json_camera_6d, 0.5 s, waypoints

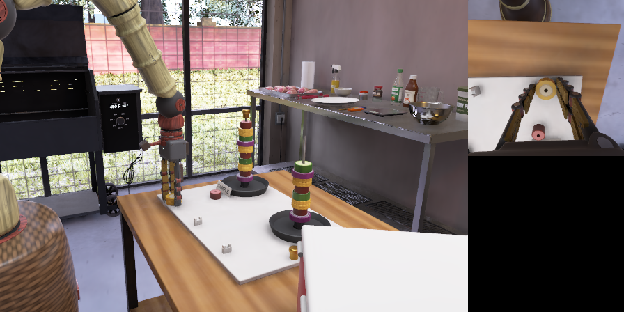R -181 119 1173, -1 96 28, -51 -25 82, 50. Camera 487, 1 -96 -29
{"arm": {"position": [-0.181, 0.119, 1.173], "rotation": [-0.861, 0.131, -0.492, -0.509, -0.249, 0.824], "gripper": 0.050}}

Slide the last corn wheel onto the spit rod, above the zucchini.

{"arm": {"position": [-0.178, 0.098, 1.166], "rotation": [-0.861, 0.132, -0.492, -0.509, -0.250, 0.824], "gripper": 0.036}}
